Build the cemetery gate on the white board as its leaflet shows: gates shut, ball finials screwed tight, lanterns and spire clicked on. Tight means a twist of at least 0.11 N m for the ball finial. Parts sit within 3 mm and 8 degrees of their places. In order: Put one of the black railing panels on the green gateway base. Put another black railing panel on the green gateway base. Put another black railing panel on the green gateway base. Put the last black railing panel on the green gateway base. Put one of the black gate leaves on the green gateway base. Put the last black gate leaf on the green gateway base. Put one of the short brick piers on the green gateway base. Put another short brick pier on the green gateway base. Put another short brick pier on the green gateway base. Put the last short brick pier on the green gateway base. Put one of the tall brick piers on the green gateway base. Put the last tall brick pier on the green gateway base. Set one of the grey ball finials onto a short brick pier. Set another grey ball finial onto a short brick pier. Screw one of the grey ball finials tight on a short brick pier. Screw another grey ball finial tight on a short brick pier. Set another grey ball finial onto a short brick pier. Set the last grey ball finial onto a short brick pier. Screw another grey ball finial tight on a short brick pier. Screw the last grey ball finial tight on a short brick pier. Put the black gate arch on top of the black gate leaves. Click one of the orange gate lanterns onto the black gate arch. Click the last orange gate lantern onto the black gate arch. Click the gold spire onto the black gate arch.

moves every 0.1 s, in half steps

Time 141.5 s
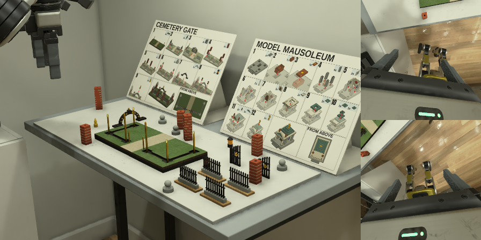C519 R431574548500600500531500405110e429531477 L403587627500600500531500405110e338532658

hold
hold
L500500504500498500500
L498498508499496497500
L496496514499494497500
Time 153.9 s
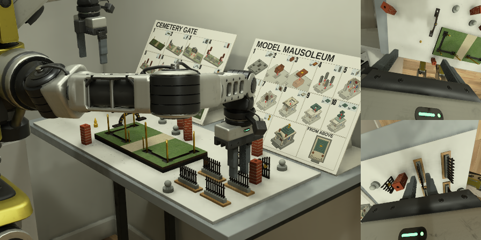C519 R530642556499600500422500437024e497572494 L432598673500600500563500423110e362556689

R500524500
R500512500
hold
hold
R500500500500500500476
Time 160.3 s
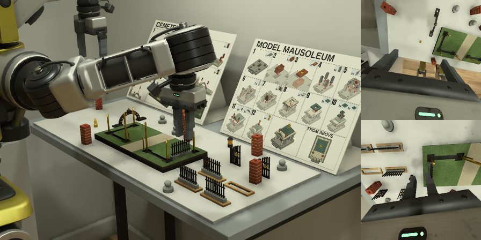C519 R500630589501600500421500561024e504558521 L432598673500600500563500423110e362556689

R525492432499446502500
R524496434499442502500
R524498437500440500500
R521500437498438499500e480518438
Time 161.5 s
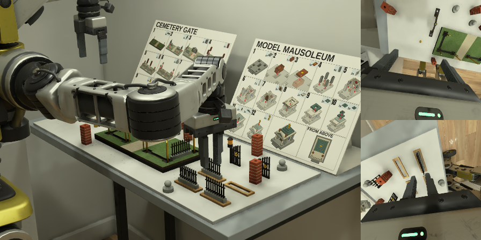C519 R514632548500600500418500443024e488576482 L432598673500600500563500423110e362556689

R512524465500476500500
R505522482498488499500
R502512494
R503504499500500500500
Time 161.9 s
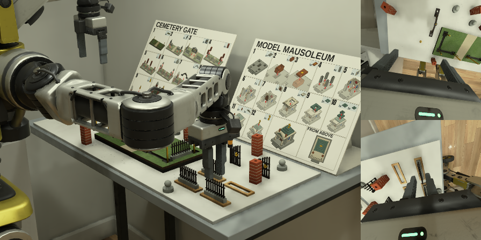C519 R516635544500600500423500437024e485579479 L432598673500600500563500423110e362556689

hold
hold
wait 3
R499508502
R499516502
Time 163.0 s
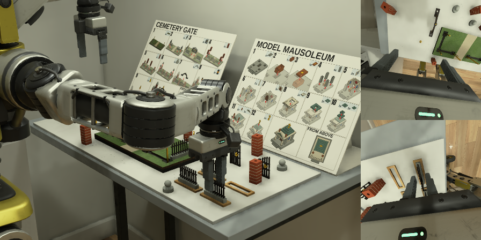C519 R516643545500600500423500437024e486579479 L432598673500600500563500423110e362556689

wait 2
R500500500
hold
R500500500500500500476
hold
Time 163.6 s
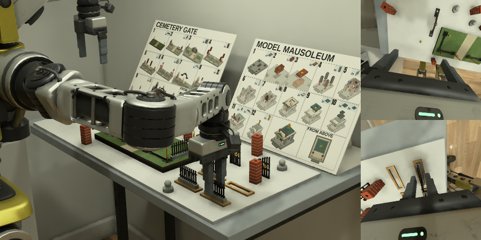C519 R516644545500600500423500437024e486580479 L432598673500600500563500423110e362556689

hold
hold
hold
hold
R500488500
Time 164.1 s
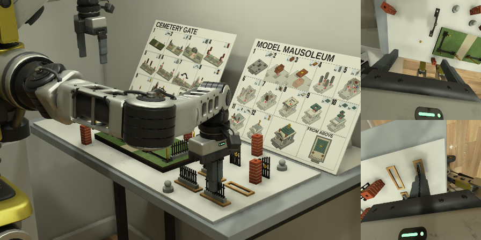C519 R516644544500600500423500437002e486580479 L432598673500600500563500423110e362556689

R500474500
R495454507
R490438515
R482434529498500499500
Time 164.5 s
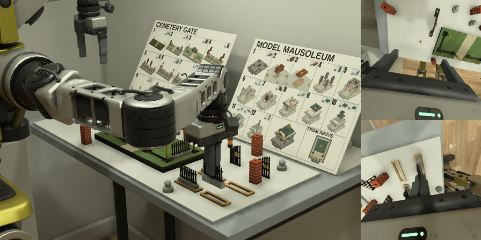C519 R514633547500600500423500437002e486579479 L432598673500600500563500423110e362556689

R473442542
R464454560
R455464573
R448474586e542452565
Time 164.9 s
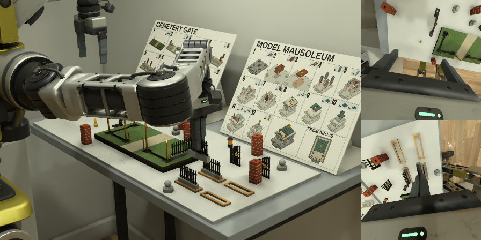C519 R506623560501600499423500437002e493572488 L432598673500600500563500423110e362556689

R443482594e542446580
R439492599e540448590
R438498601e535456601
R438500601e527460609
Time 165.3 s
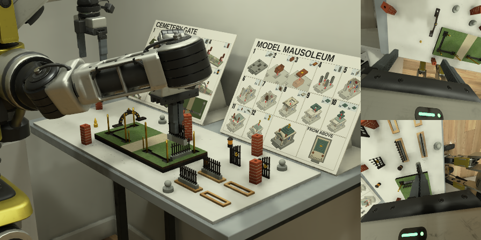C519 R493622581501600499423500437002e501561508 L432598673500600500563500423110e362556689

R440500597e519466610
R448502586e511476597
R459506571e505486581
R470520550e503496556
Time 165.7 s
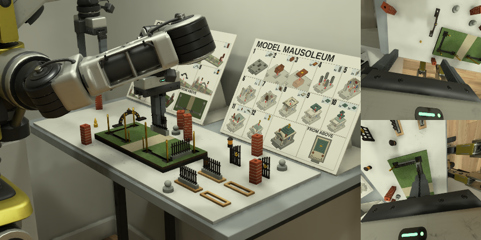C519 R482623599501600499423500437002e504555530 L432598673500600500563500423110e362556689

R483536532
R493556514
R499566504
R500556500
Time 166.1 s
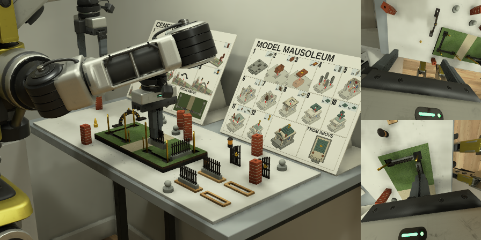C519 R481635601500600499422500437002e505559537 L432598673500600500563500423110e362556689

R500536500
R500518500
hold
hold
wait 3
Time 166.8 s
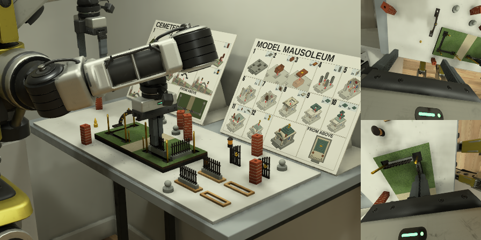C519 R481638601500600500423500437002e506562537 L432598673500600500563500423110e362556689

hold
R501504498502500501500
R499508497
R498512499
R500512500
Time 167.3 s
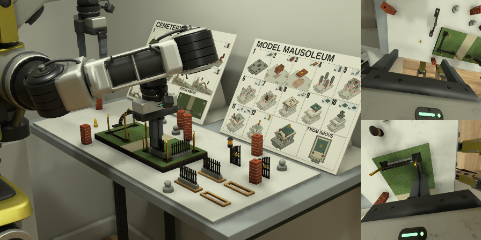C519 R481640601500600500423500437002e506562537 L432598673500600500563500423110e362556689

R500512500
R500510500
hold
hold
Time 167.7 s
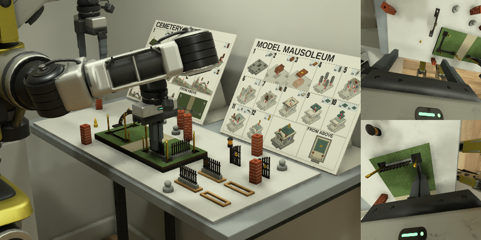C519 R481642601500600500423500437002e506563538 L432598673500600500563500423110e362556689

R500500500
hold
R500500500500500500513
hold
hold
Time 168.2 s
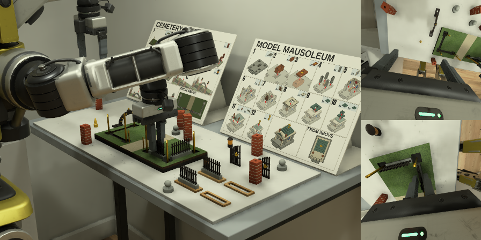C519 R481642601500600500423500437015e506563537 L432598673500600500563500423110e362556689

hold
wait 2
R500488500500500500509 L490500510
R500474500 L477500523
R502456497 L454502542
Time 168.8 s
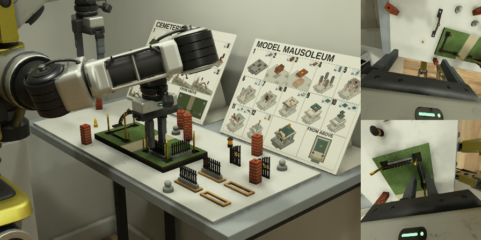C519 R481638601500600500423500437024e506562537 L428598677500600500563500422110e360557690

R505448489 L436506561
R515454471e495476455 L423516573
R525468449 L420524578
R540482423 L425536570
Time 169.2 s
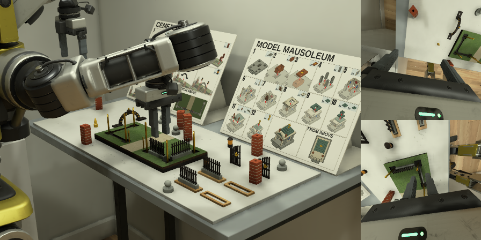C519 R485629593500600501423500437024e505558527 L412602693501600500563499423110e344564689

R551494404 L439546557
R555502395 L456558543
R552508395 L470564530
R547518411 L481554516
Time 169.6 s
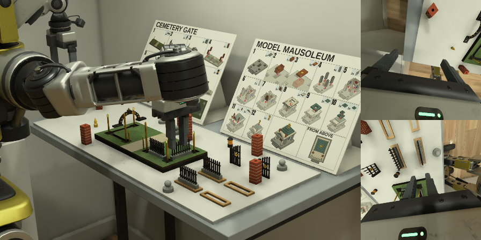C519 R496630571500600501423500437024e500566502 L403614701500600500563500423110e334572687

R537526428 L493538507
R524528454 L499520502
R513524477
R505516493
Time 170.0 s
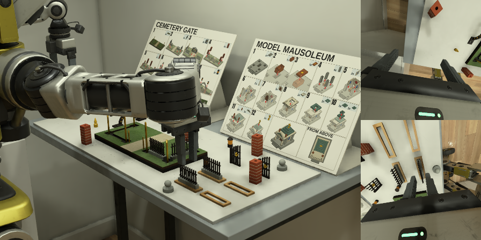C519 R501634563500600501423500437024e495572491 L402618701500600500563500423110e332573686

R501506498
hold
hold
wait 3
R500508500
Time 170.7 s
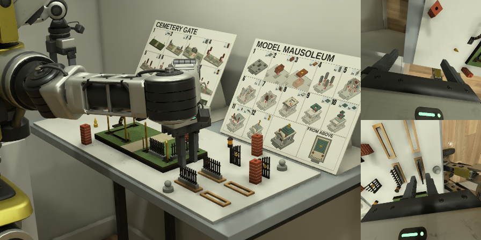C519 R501635563500600500423500437024e495572491 L402618701500600500563500423110e333573686

R500518500
R500530500e503496507
R500536500e504498508 Le503494499
R502532501
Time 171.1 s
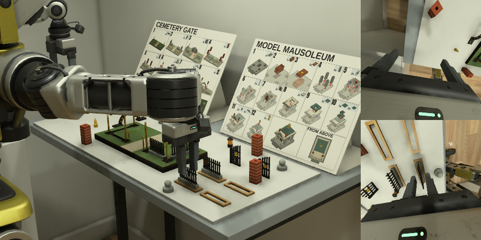C519 R501641563500600500423500437024e496572492 L402618701500600500563500423110e333573686

R500522500
R500510500
hold
hold
R500500500498500499476
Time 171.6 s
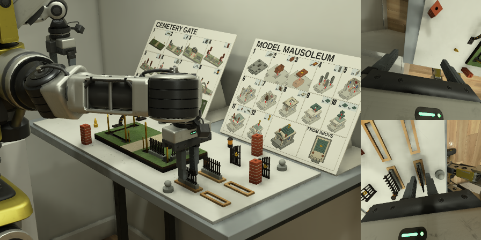C519 R501644563500600500423500437024e496573492 L402618701500600500563500423110e332573686

hold
R500502500500500500500
hold
hold
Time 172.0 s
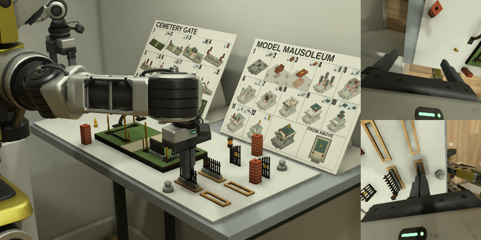C519 R501644563500600500423500437002e496573493 L402618701500600500563500423110e332573686

hold
R500488500
R500472500
R497450505
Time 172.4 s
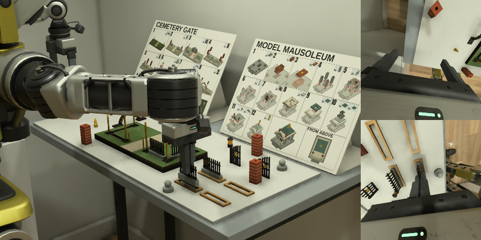C519 R501641563500600500423500437002e496572492 L403618701500600500563500423110e332573686

R493434510
R488430521
R481434531
R472442544
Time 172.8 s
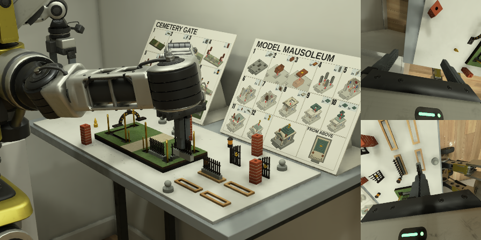C519 R497625568501600500423500437002e497568495 L402618701500600500563500423110e332573686

R465450554e519454557
R457458565e519448571
R451464575e517448585
R443472587e516452601
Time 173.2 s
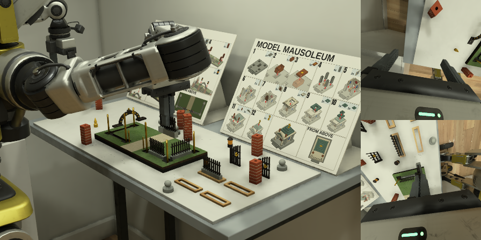C519 R488616583501600499423500437002e501557510 L402618701500600500563500423110e332573686

R437480595e510456613
R433488597e501462619
R434494600501500503500e492472621
R433498602e482478621
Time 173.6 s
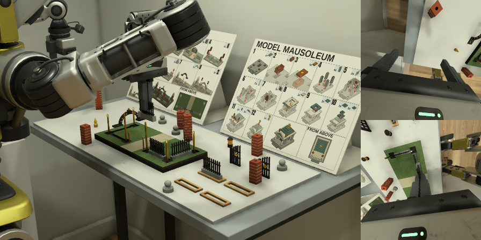C519 R473614604500600499423499437002e501549536 L402618701500600500563500423110e332573686

R433500602
R434500600
R435500598
R439502592
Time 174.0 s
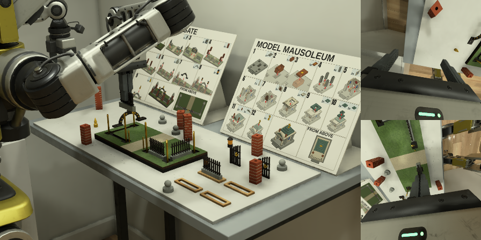C519 R459614625499600499423499437002e494547561 L402618701500600500563500423110e332573686

R447502585
R461510563
R476520542e473508542
R490544522
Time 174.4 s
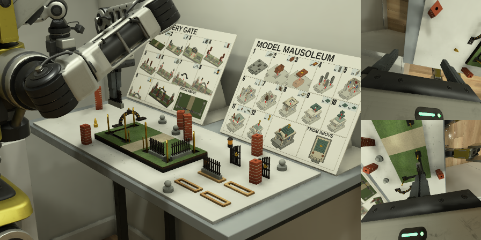C519 R451617637500600499423499437002e486549575 L402618701500600500563500423110e332573686

R496568509
R499584502
R500584500
R501564498
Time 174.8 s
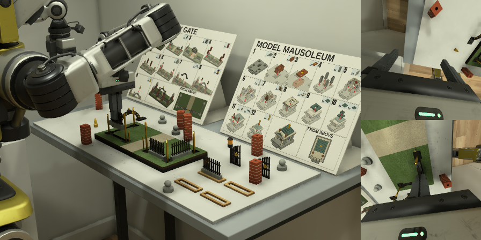C519 R450634638499600499423499437002e487556579 L403618701500600500563500423110e332573686

R501540498
R500518500
hold
hold
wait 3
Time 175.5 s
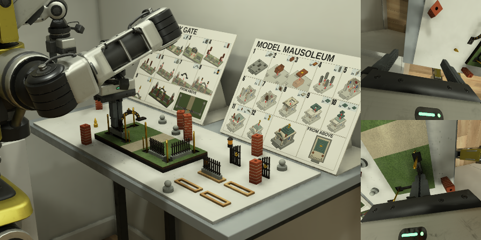C519 R450638638499600500423499437002e487559580 L402618701500600500563500423110e332573686

hold
R500504500
R500510500
R498514499
R498512499
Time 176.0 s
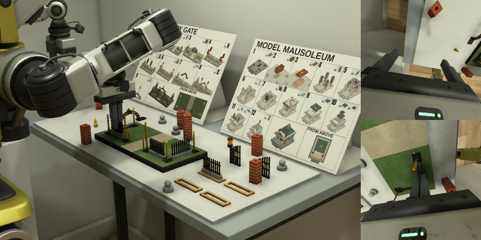C519 R450639638499600499423499437002e487560581 L402618701500600500563500423110e332573686

R500512500
R500510500
hold
hold
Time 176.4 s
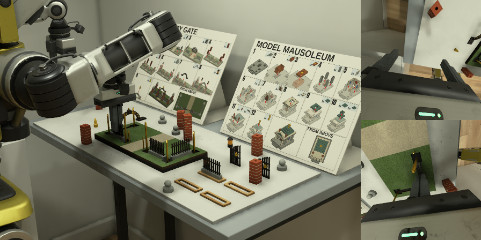C519 R450641638499600500423499437002e487561581 L402618701500600500563500423110e332573686

hold
R500502500500500500513
hold
hold
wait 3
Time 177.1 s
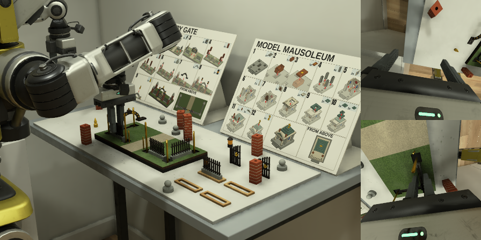C519 R450642638500600500423499437015e487561581 L402618701500600500563500423110e332573686

R501486498500500500509
R501468498
R502444497
R507428493
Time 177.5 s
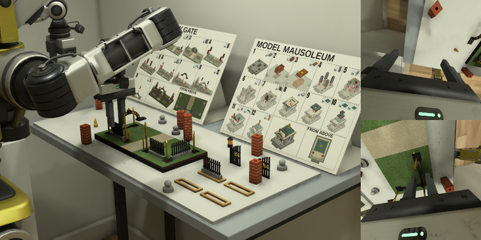C519 R450637637499600500423499437024e487558579 L402618701500600500563500423110e332573686

R522426479e510456464
R540434462
R558450443
R573466429
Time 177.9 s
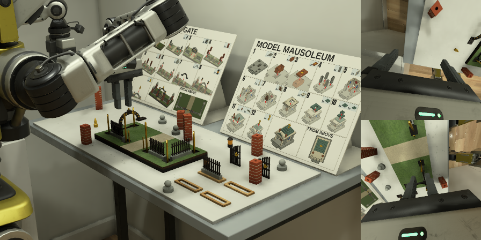C519 R459621630500600500423500437024e492550568 L402618701500600500563500423110e332573686

R584482420
R588492415
R589498413e530506392
R588500415498500499500e522510394
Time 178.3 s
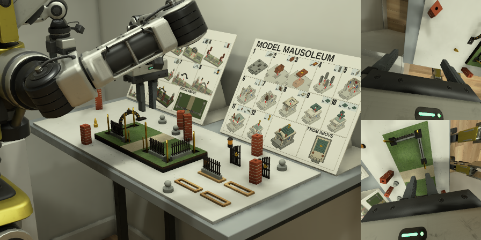C519 R477618612499600500423500437024e501550545 L403618701500600500563500423110e332573686

R588502415e516516392
R589504413
R588510415
R587516416
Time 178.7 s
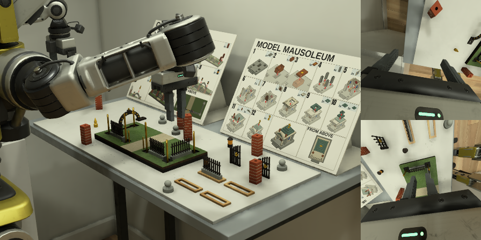C519 R496619593500600500423500437024e503556522 L402618701500600500563500423110e332573686

R582526420
R575536426e490534433
R561546443e491526450
R543552459499500497500
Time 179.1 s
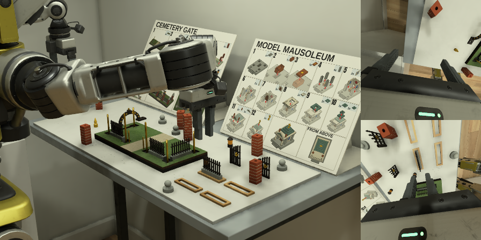C519 R512627578499600500423500437024e502563507 L402618701500600500563500423110e332573686

R525548478
R511536491
R504518498
hold
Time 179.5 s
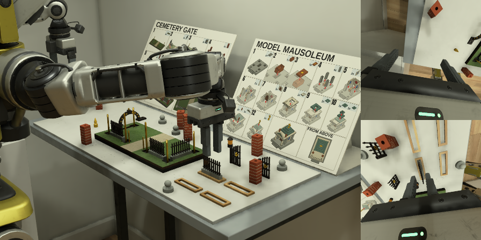C519 R516635574500600500423500437024e502566505 L402618701500600500563500423110e332573686

hold
hold
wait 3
R497508501
R497518501
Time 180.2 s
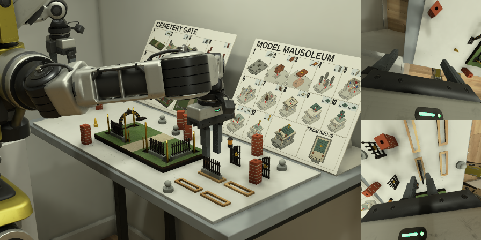C519 R515636575501600500423500437024e502566505 L402618701500600500563500423110e332573686

R497532501502500501500
R499542502
R500536500
R500524500
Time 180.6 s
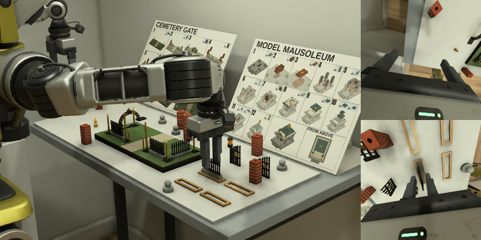C519 R515643575500600500423500437024e502569506 L403618701500600500563500423110e332573686

R500512500
hold
hold
hold
R500498500500500500476
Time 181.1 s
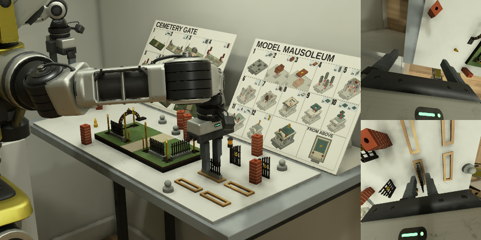C519 R515644575500600500423500437024e503569506 L402618701500600500563500423110e332573686

hold
R500500500
hold
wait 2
R500488500
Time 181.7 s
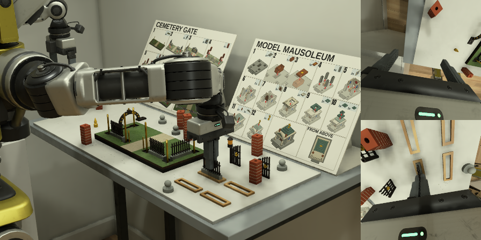C519 R515644575500600500423500437002e503569506 L402618701500600500563500423110e332573686

R500472500
R497452505500502500500
R489438512500504500500e497472505
R480434525500508500500
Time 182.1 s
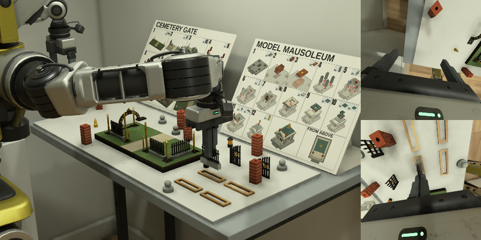C519 R514635576500600501422501438002e502566506 L403618701500600500563500423110e332573686

R473438535500514500500
R464448546500520500500
R457456553500526500500
R450464563500532500500
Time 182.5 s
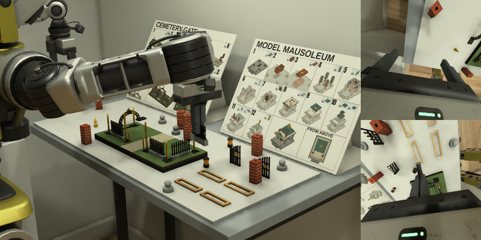C519 R508624584501600500415501447002e503560513 L402618701500600500563500423110e332573686

R445472569500536500500e503464570
R443480572502542501500e498464577
R443484572502546501500e496468577
R443486572502546501500e492472579
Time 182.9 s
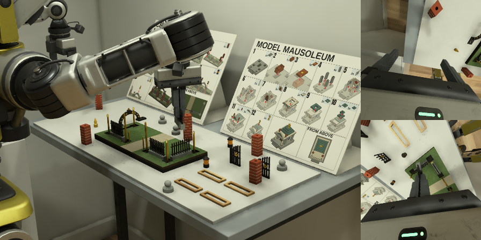C519 R494618600501600500402501478002e503552529 L402618701500600500563500423110e332573686

R443492572502546501500e486474580
R444496571500548500500
R444498571500550500500
R444498571502550501500
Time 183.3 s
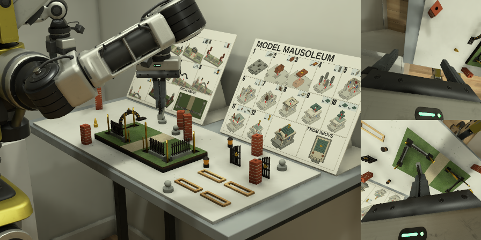C519 R484617614501600500400501509002e499547547 L402618701500600500563500423110e332573686

R444500571502548501500
R443500572500546500500
R442500574501546498500
R442504574501546498500
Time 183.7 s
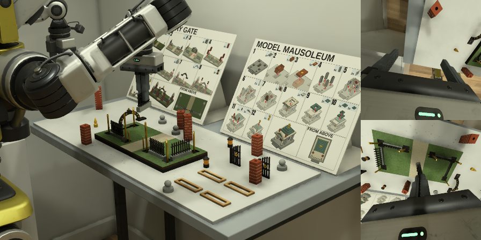C519 R470617632501600500412501547002e491545565 L402618701500600500563500423110e332573686

R442508574502544501500
R442516574502540501500e445506574
R444526571500534500500
R453540558501526498500
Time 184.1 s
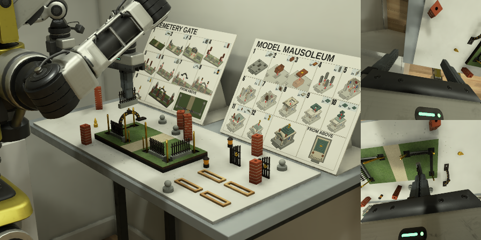C519 R457620647501600499430501571002e479547581 L402618701500600500563500423110e332573686

R466552542503518499500
R483564525502510501500
R492568512
R497554505
